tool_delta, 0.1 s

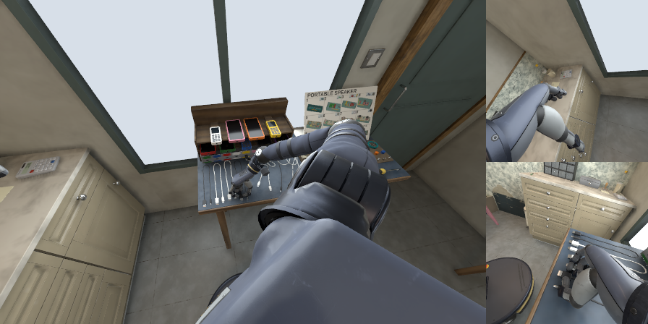R -9 687 371, 2 91 -42, -99 -3 -13, 6, tips 18 32 105, 18 63 108, 6 43 75, -10 40 66, -21 39 59. L -479 235 214, 0 100 0, 79 0 -61, 96, tips 15 12 123, 21 -106 124, 4 -106 125, -13 -107 122, -28 -104 102. Base. Head -53 50. Camera 689, 0 76 65, 100 0 0

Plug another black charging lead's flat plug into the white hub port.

R499499503500500500494t499503502i501494500m500500500l500500500 L501499500 B500500500
